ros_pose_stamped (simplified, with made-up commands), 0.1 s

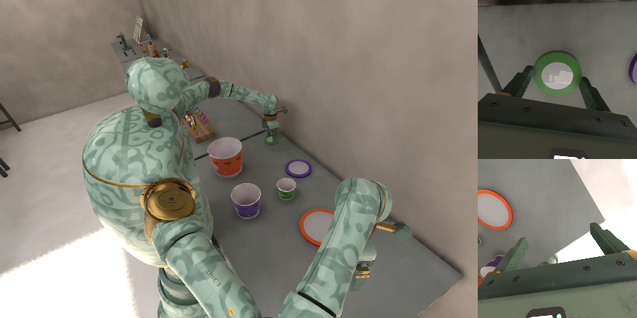R 430 -385 1033, 0 -1 -100, -25 -97 1, 110. L 552 422 819, 1 0 -100, -4 -100 0, 83. Base. Camera 174 -637 1621, 13 76 -63, 96 -27 -12
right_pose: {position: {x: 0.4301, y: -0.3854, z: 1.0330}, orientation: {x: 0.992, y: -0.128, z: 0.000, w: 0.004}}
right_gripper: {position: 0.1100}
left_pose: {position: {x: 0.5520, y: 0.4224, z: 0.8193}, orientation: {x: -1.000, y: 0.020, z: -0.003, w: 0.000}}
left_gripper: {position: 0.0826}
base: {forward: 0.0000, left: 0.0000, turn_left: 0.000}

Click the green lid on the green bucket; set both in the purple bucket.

right_pose: {position: {x: 0.4300, y: -0.3856, z: 1.0329}, orientation: {x: 0.992, y: -0.128, z: 0.000, w: 0.004}}
left_pose: {position: {x: 0.5417, y: 0.3726, z: 0.8328}, orientation: {x: -1.000, y: 0.020, z: -0.002, w: -0.002}}
left_gripper: {position: 0.0729}
base: {forward: 0.0002, left: 0.0000, turn_left: 0.000}
